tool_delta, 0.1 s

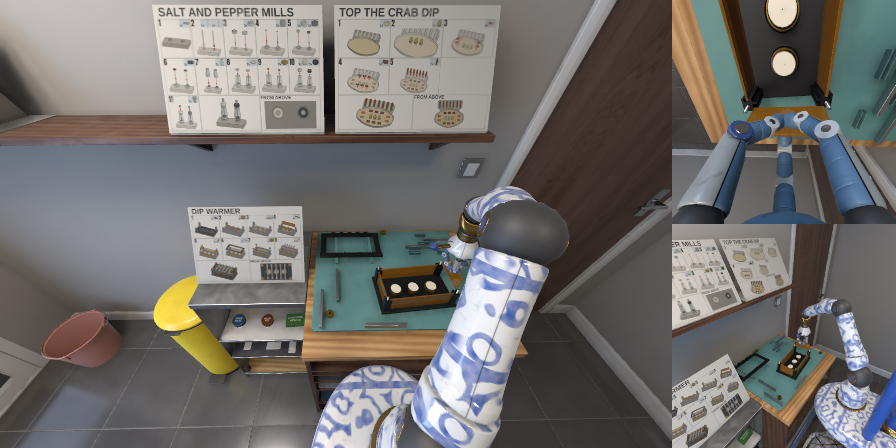R 400 614 482, 5 100 -1, 46 -2 89, 0, tips 0 -6 146, 6 3 146, -9 6 146. Base. Camera 755, 0 65 76, 100 0 0

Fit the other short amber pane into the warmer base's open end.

R501499502500500501515t500518489i479489484m522486483 B500500500
